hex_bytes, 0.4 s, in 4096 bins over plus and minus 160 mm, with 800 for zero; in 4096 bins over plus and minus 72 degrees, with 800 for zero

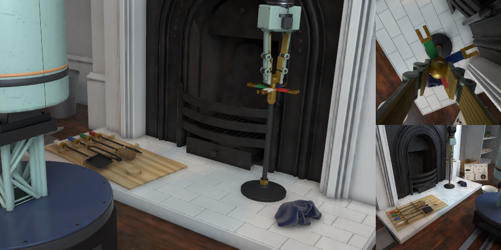R 308 302 1562, 0 100 0, 93 0 36, 34. Base. Camera 794, 1 30 95, 100 -3 0

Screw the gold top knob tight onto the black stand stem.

8008008007FD7FBB1EFEB800800800
